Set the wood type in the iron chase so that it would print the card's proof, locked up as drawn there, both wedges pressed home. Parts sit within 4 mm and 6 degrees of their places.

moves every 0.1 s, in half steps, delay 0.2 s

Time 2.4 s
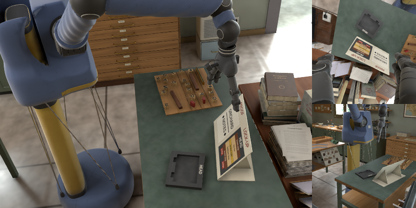C540 R551714514499600501465499594152t500408677i515590678m485590678e442605503

hold
B500500497
B500500485
B500500469
B500500453
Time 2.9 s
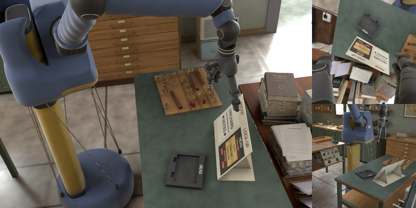C540 R550714513499600500465499594152t500408677i515590678m485590678e439604502

B500500441
B500500434
R498496504 B500500433
B500500437
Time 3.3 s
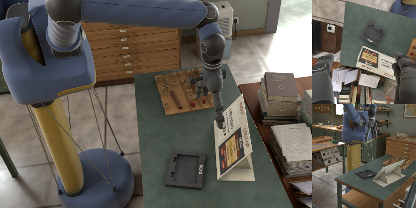C540 R528714485499600501480499598152t500408677i515590678m485590678e414604489

B500500446
B500500460
B500500477
hold
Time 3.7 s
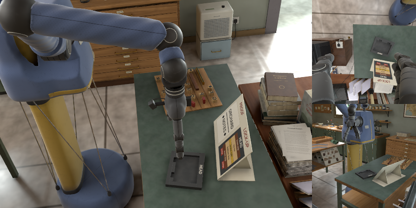C540 R498714457500600501497499600152t500408677i515590678m485590678e389605482

hold
hold
hold
hold
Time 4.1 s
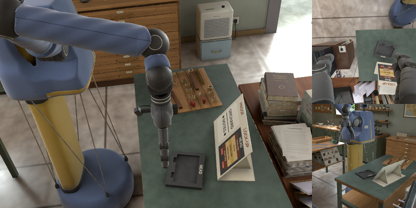C540 R493714454500600501499499600152t500408677i515590678m485590678e386604481

B500500500
hold
R498498502
R496500502
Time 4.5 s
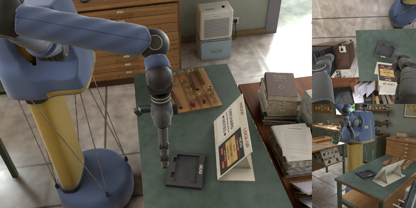C540 R493714453500600501499499600152t500408677i515590678m485590678e386604481

R494500502502502498500
R494500500
R492502500502502498500
R494502500502502498500
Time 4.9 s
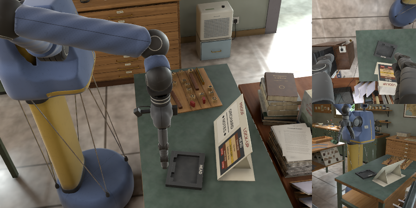C540 R492714453500600502500498600152t500408677i515590678m485590678e385606480

R494504500502504496500
R492504500504504496500
R490506500504502496500
R490508498504502496500
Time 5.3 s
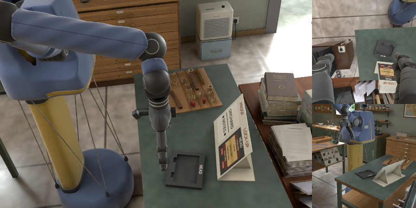C540 R492716453503600504503496600152t500408677i515590678m485590678e382608478

R492508500504504496500
R492508500504504496500
R492510500506504496500
R492512500506506494500
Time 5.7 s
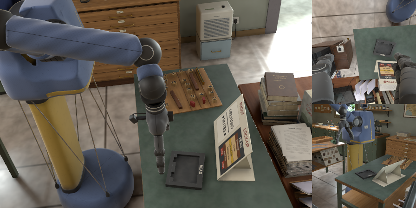C540 R490718452505600507505493600152t500408677i515590678m485590678e378612474

R492514500506506494500
R492516502506504494500
R494516504506504494500
R496516506508506494500
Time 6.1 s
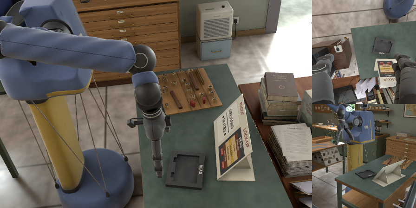C540 R489722451509599512508487599152t500408677i515590678m485590678e374618470

R498518506508506494500
R498520506508504492500
R498522508508504492500
R500522510510504493500
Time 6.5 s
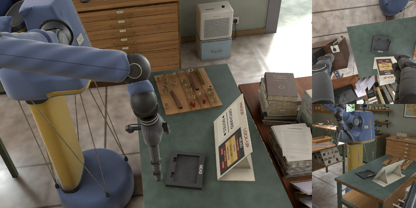C540 R489726452513598517511482598152t500408677i515590678m485590678e369626466

R503524514510504494500
R507524516510506494500
R509524518510506493500
R509524520512504493500
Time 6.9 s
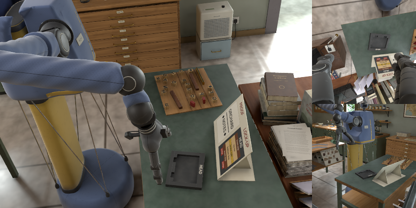C540 R491732454519595524513473595152t500408677i515590678m485590678e366634462

R511524525512504493500
R515524527512502493500e495560478
R518524531512502493500e499568476
R522524533512502493500e501568478
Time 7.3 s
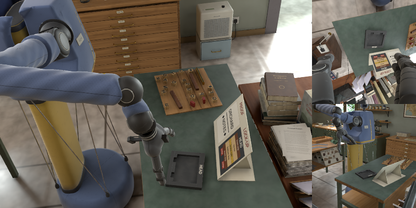C540 R494738459525592532514464592152t500408677i515590678m485590678e363645457

R524524535512502493500e505566480
R526522539512502493500e507564482
R530520546514502493500e513562485
R534518550514502493500e515566485
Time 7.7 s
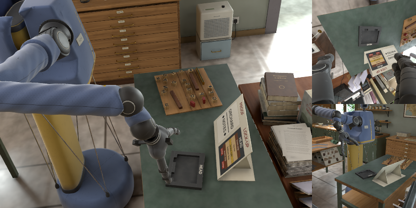C540 R499743466530587540514455588152t500408677i515590678m485590678e363658453

R537516552514500491500e519566487
R539514556514500491500e523566489
R539510558514500493500e526564491
R543506564512498493500e530562491
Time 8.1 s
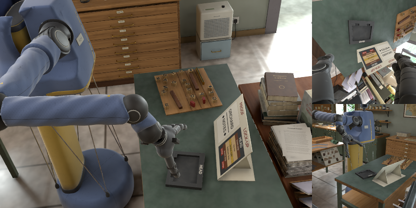C540 R506747476534581548512446584152t500408677i515590678m485590678e366671451

R545504568512498493500e534562494
R546500572514496493500e538556496
R546498574514496493500e540554498
R548498580514496493500
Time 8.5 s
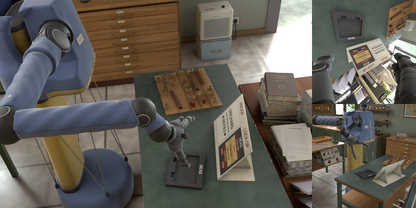C540 R516749490536575555508438578152t500408677i515590678m485590678e373684449

R548496586514496495500
R548494592516494497500e556552503
R545496600516492499500e564550507
R547492608516490499500e570546511
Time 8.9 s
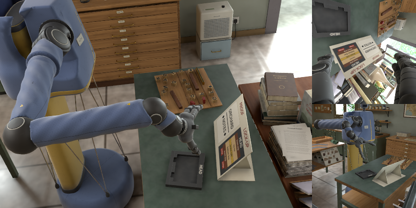C540 R526749507537567564504430571152t500408677i515590678m485590678e384695450

R542498614516490501500e569542513
R536498614516490503500e569538515
R530500620514488505500e575538520
R528498620512486507500e583532524
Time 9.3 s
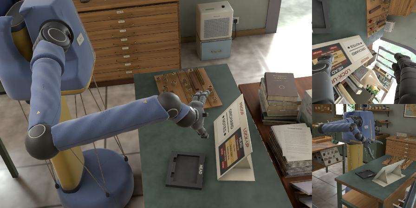C540 R536748530532560574500422563152t500408677i515590678m485590678e399704453

R524498623512486509500e587524526
R518498623510486508500e587522528
R514496623508484508500e585514532
R510494623506484508500e586512536
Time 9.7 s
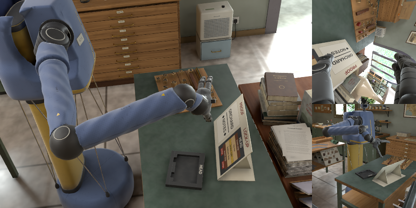C540 R541749555520555581499417556152t500408677i515590678m485590678e417710459

R506490624504482508500e588506540
R500490620502482510500e588498542
R498488618502482510500e586490544
R494486616500482510500e584486548
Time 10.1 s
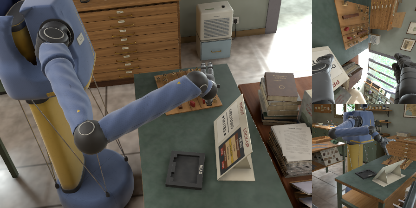C540 R543748585504553585497415553152t500408677i515590678m485590678e436711467

R490486612498482508500e582478548
R487484607496484508500e578472548
R485484605494484508500e578466552
R481484601492484508500e575466556
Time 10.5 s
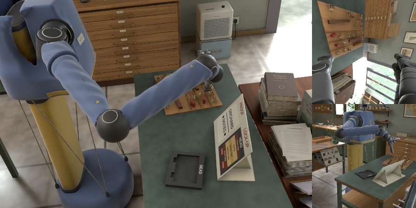C540 R541745608490554584496416554152t500408677i515590678m485590678e453706477

R479486597490484507500e571462560
R477486591488484507500e571454562
R476486587488484505500e565448561
R474488581488486505500e559448557
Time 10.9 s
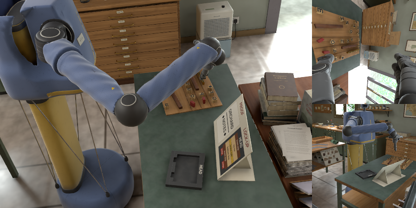C540 R537743626478558579495419558152t500408677i515590678m485590678e469697490

R472488577486486503500e555442561
R473490569484488503500e549442564
R473490565484488503500e547444564
R473492559484490503500e541442564
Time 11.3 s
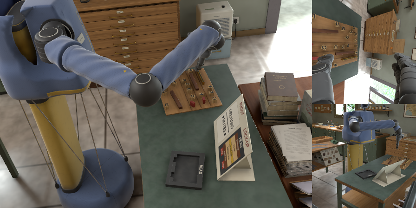C540 R531741644467565569490426566152t500408677i515590678m485590678e480685503

R473492555482490503500e539436566
R474494549482492503500e533436564
R476494545482492501500e529438563
R476496539482492499500e525438563
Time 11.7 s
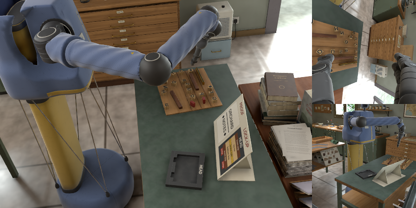C540 R525741655461572557487434574152t500408677i515590678m485590678e488673517

R478496535480494499500e521436563
R481496529480494499500e517436563
R481496525480494499500e515440563
R481496523480496499500e511440561
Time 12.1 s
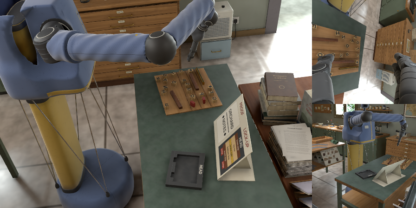C540 R522740661459578547484443581152t500408677i515590678m485590678e492659529

R483496519480498499500e507442558
R485498515480498497500e505444558
R487496513482498497500e503448556
R487496511482498497500e499446556
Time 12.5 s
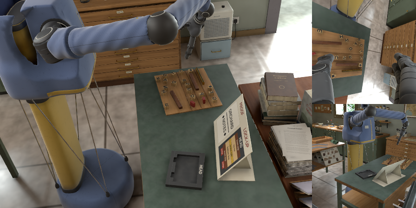C540 R518740664458584534481455587152t500408677i515590678m485590678e494647542

R490498507482498497500e497448554
R492496506482498495500e495450552
R494494504484500495500e496456550
R494494504484500497500
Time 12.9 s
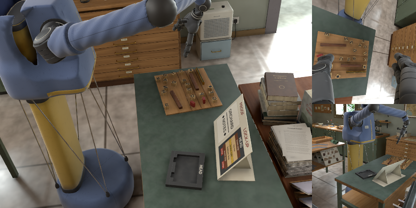C540 R516741666460589523479467592152t500408677i515590678m485590678e493636552

R494494500484500497500e494462546
R494494500486500495500e490458546
R496494500486502495500
R496494500486502495500e492468540
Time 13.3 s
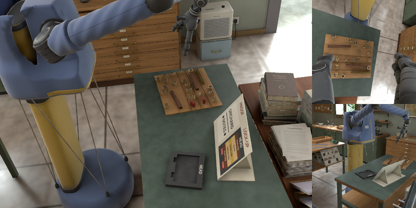C540 R516740665463592512479479595152t500408677i515590678m485590678e491627561

R498494498488500495500
R498492498488500495500e490472536
R498494496488502495500e488472535
R498494498490502498500
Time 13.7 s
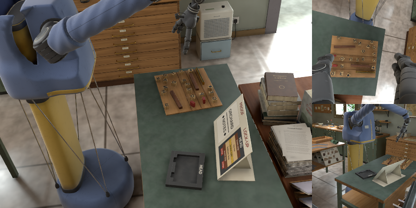C540 R516739664465594505479487597152t500408677i515590678m485590678e489620568

R498492498492502498500
R500494498492500498500e493482526
R500494498492500498500e491480528
R498494500494500498500e493486522
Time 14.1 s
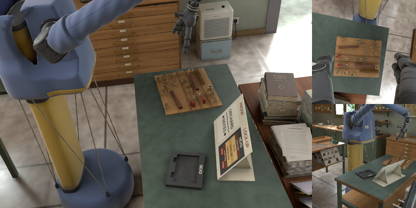C540 R516738663468595498480495598152t500408677i515590678m485590678e486616574

R498494500496502498500e495492514
R498496500496502498500
R498496500496500498500
hold
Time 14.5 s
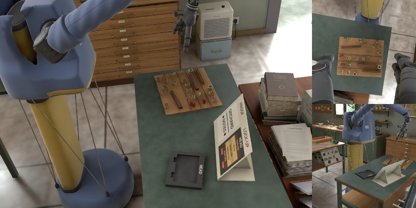C540 R516738662469595495481499598152t500408677i515590678m485590678e485613577

hold
R498498502
hold
hold
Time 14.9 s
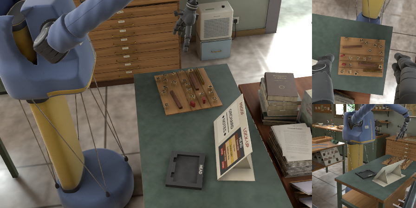C540 R517737662469595494480500598152t500408677i515590678m485590678e484612577

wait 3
R496496504
hold
R496496504
hold
hold
R498526502
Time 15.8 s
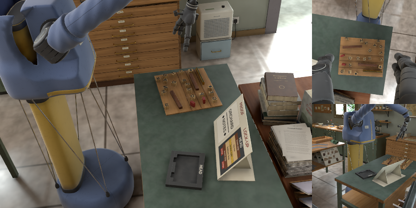C540 R516737662469595494480500598152t500408677i515590678m485590678e484612578

R498554502
R498566502
R498562502e524536507
R496562502498502498500
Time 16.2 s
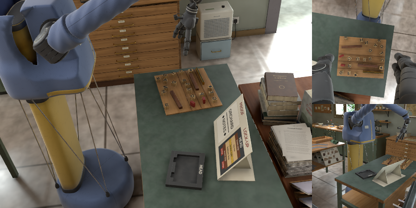C540 R516748662469595494481500598152t500408677i515590678m485590678e488618578

R496556504
R496550504
R498540502
R498526500
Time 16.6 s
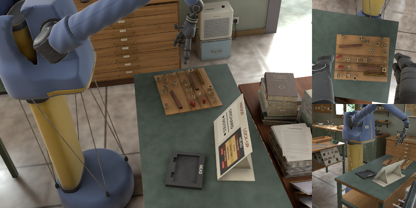C540 R516760662470595493481501598152t500408677i515590678m485590678e493625579

R498516502
hold
hold
hold
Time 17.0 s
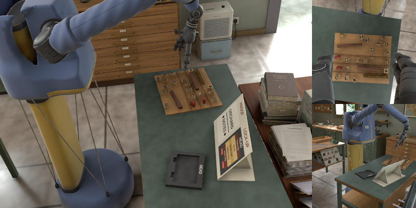C540 R516763662470595494481501598152t500408677i515590678m485590678e494628579

R498498500502496500500t500508500i500492500m500492500
R496498496504490498500t500512500i500488500m500488500
R492498492506482498500t500511500i500489500m500489500
R491496488508474496500t500509499i500490499m500490499e490484494
